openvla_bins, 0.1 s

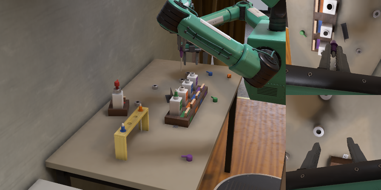R 278 -188 2135, 3 91 42, 100 -3 0, 57. L 190 -232 1799, 2 91 42, -93 -14 34, 11. Base. Camera 867, -3 -90 -43

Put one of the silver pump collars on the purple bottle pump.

128 131 148 128 122 125 132 140 126 147 128 128 128 1 128 128 128
